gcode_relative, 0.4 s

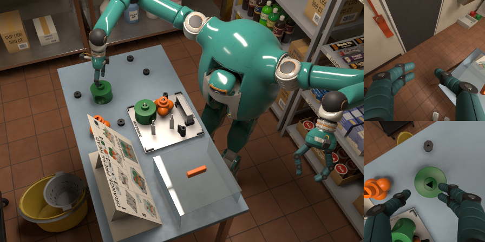R 415 -487 143, 12 -6 -99, -81 -59 -6, 55, tips 0 -37 146, 12 36 147, -12 35 146. L 424 503 379, 65 20 -74, 31 -95 1, 39, tips 0 29 146, 12 -27 147, -12 -27 147. Base. Camera 1134 508 1376, -50 -35 -79, -61 79 3

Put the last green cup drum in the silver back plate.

T1 G91 G1 X-4.8 Y-8.3 Z-10.5 A3.3 B6.1 C0.3 S55.4
T2 G91 G1 X0.0 Y0.0 Z0.0 A0.0 B0.0 C0.0 S39.9
